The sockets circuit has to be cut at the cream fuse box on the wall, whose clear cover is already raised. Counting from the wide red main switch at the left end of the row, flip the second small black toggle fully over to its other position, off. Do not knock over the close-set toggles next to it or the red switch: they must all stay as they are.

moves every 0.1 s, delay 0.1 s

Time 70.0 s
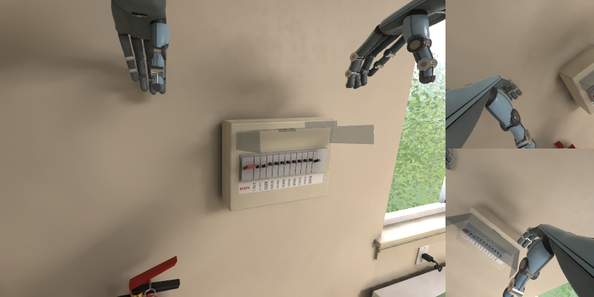C513 R576492351500600500471500596108t516523626i525655627m507655627r489656622l472656603e602506276 L470495349500600500529500404108t516477626i525345627m507345627r489344622l472344603e434492271

hold
Rt507504501i500504499m500501500
Rt536527500i501518492m500513499r500505499
Rt559558483i502532480m499537490r498520493l496505495
Rt554582457i503538468m498545482r495533484l491510489
Rt514587439i503530469m498544468r493537476l486517478
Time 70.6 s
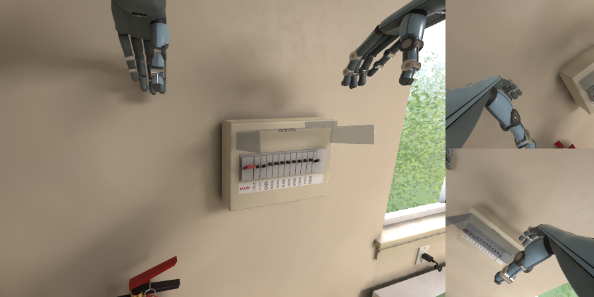C513 R576492351500600500471500596108t553548626i526674619m506672626r488663621l471657602e602506276 L470495349500600500529500404108t516477626i525345627m507345627r489344622l472344603e434492271

Rt483563450m499525476r494528475l487516477
Rt477532475i501506491m500509489r497512487l492508488
R500500499t486510494i501500500m500499501r499505493
Rt494499507i502491513m500464532r500489512l499499501
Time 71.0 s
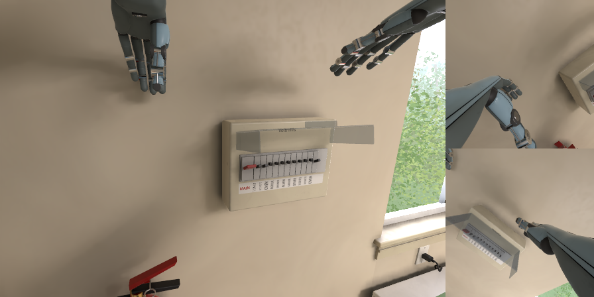C513 R576492351500600500471500596057t565636563i529704588m505715596r481703593l458671585e602506276 L470495349500600500529500404108t516477626i525345627m507345627r489344622l472344603e434492271

Rt491492515i503480525m500392536r504427540l503471522
Rt483486519i503475528m501358484r509369512l515416520 L499499499
Rt477485516i501474525m501393440r509376455l521393480
Rt483488511m501457439r506432436l514424447
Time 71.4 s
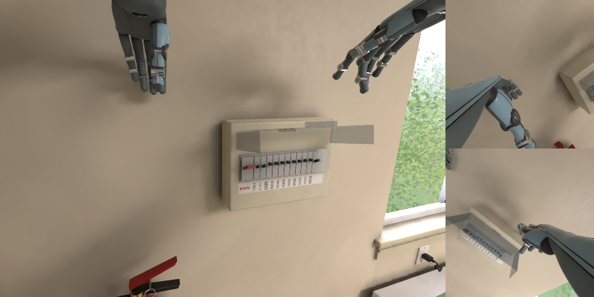C513 R577492351500600500471500596000t553631577i532685612m505605631r485626632l464634612e602506276 L470495349500600500529500404108t516477626i525345627m507345627r489344622l472344603e434492271

Rt490495502i499490507r501484461l509472454
Rt497497501i500496503r500499490
Rt498499500i500498501m500500497r500500497l501500496
R499504494502499501500t499499500r500500497l501500497
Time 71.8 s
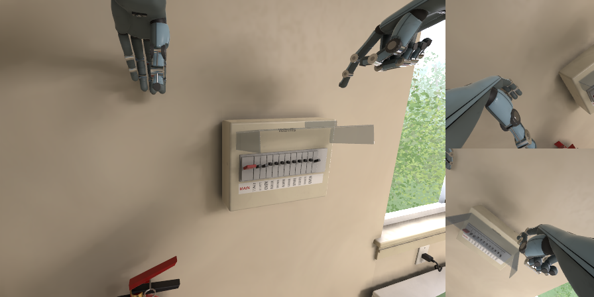C513 R577492351500600500471500596000t535620585i532668626m506562571r491558569l479557562e602506276 L470495349500600500529500404108t516477626i525345627m507345627r489344622l472344603e434492271

R498510485504498502500r500500497
R498518474507496503500r500500497l501500497
R497526465509495503500r500500497
R495533464510494504500
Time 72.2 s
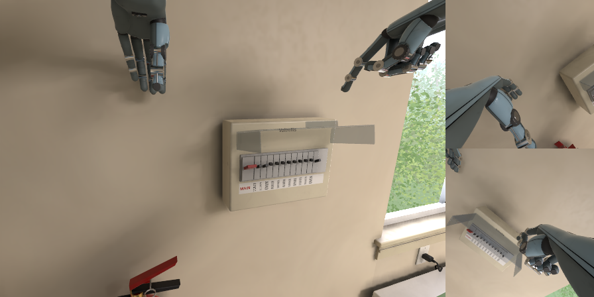C513 R576496345498600506468493595000t534619585i532667627m506562569r491558565l479557559e609514270 L470495349500600500529500404108t516477626i525345627m507345627r489344622l472344603e435492271

R492537467511494505500 L500500499
R488540475511494505500l500500499e517553462
R485543483511493505500e510553466
R483544494511493505500
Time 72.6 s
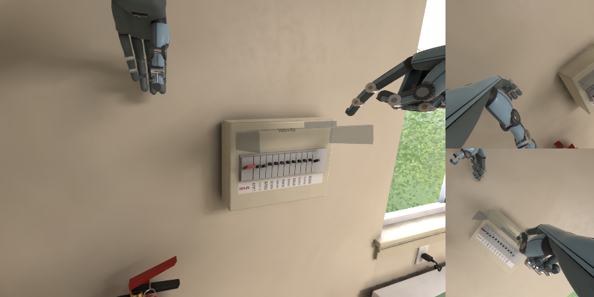C513 R572512333491597523462475589000t534619585i532667627m506562569r491558563l479557557e619536253 L470495349500600500529500404108t516477626i525345627m507345627r489344622l472344603e434492271

R481544504511494504500
R478541512510495504500
R476537518510495505500e496526489
R475532524511495505500e498511491
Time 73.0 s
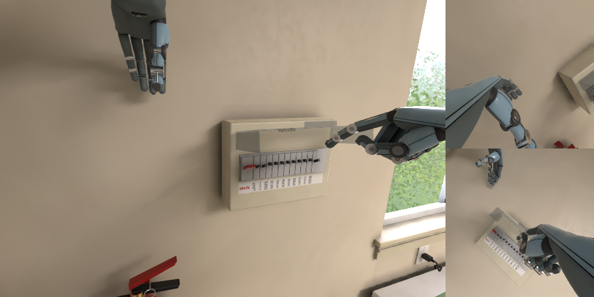C513 R563531334483591538456459580000t534619585i532667627m506562569r491558563l479557557e620554241 L470495349500600500529500404108t516477626i525345627m507345627r489344622l472344603e434492271

R474528529511496504500e501488494
R477523528509498503500e503473500
R480517524508498503500e502474509
R483512519507498502500
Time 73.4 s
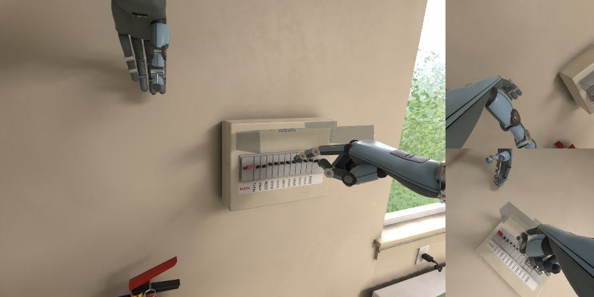C513 R552543346475583549455445570000t534619585i532667627m506562569r491558563l479557557e620551239 L470495349500600500529500404108t516477626i525345627m507345627r489344622l472344603e434492271

R488508514505499502500
R494504508
R498501503501499500500
hold
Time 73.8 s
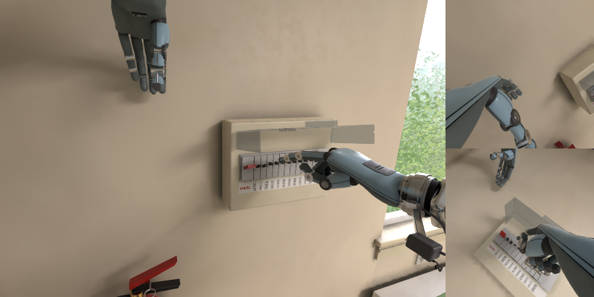C513 R547546352471579555455439565000t534619585i532667627m506562569r491558563l479557557e620548244 L470495349500600500529500404108t516477626i525345627m507345627r489344622l472344603e434492271

hold
R498500501
R492501508
R486502515500501500500
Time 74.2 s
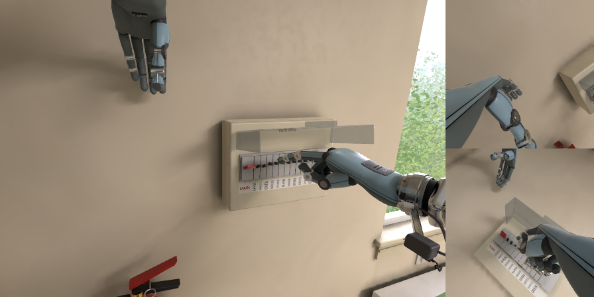C513 R546546353471579555455439564000t534619585i532667627m506562569r491558563l479557557e620547245 L470495349500600500529500404108t516477626i525345627m507345627r489344622l472344603e434492271

R485502518e498495524
R488501517e499488521
R492502512
R497503507
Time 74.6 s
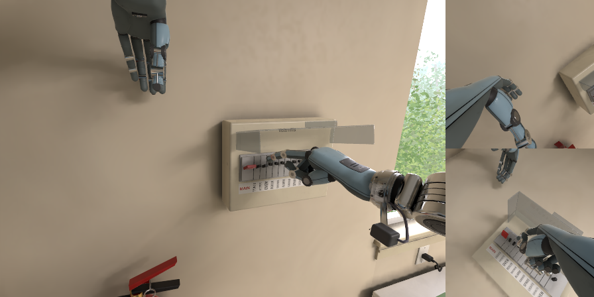C513 R541547360472579555455439565000t534619585i532667627m506562569r491558563l479557557e619545254 L470495349500600500529500404108t516477626i525345627m507345627r489344622l472344603e434492271

R499506504
R499508502e500501502
R499508501e501499501
R499509501
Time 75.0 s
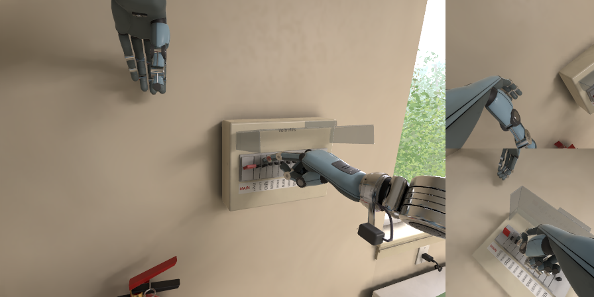C513 R539550363472579555455438565000t534619585i532667627m506562569r491558563l479557557e619545257 L470495349500600500529500404108t516477626i525345627m507345627r489344622l472344603e434492271

R499510501
R500511501i500496503
R500512502e499496502
R499513502e500489501
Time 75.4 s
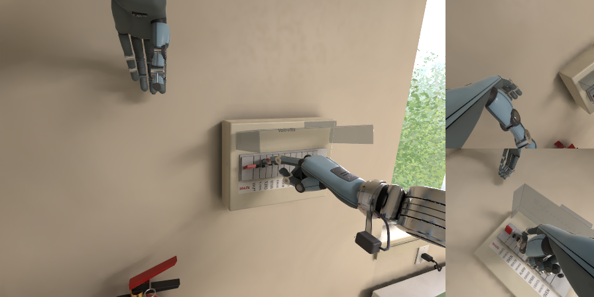C513 R539553363471578556456437564000t534619585i532674622m506562569r491558563l479557557e619547258 L470494349500600500529500404108t516477626i525345627m507345627r489344622l472344603e434492271

R499514503i501491506e500488502
R499514503i501490507e499487503
R499514503i501485511e500487502
R499513503i500483512e499489504
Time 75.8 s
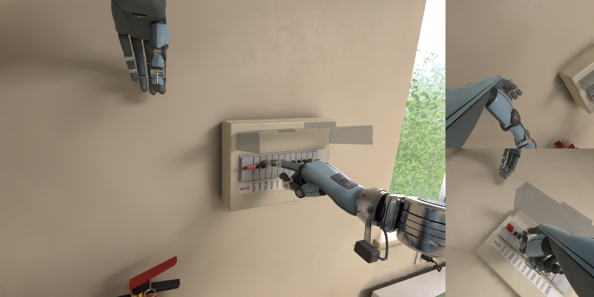C513 R540556363470577557456436563000t534619585i532678619m506562569r491558563l479557557e619546258 L470495349500600500529500404108t516477626i525345627m507345627r489344622l472344603e434492271

Ri499485509e498489505
Ri499484510
Ri499483510
Ri499482510
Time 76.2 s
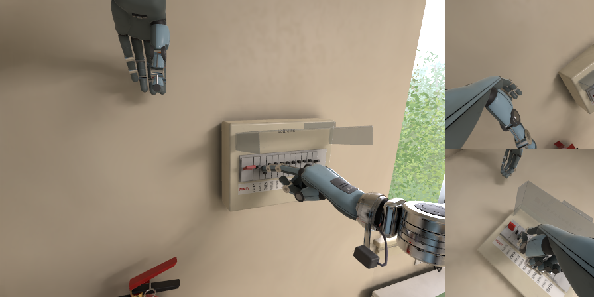C513 R539557363470576557456436563000t534619585i533674623m506562569r491558563l479557557e619545258 L470495349500600500529500404108t516477626i525345627m507345627r489344622l472344603e434492272

R499507502i499481511
R502501495i498479511
R507496485i498478511
R516495478497498498500i498481509
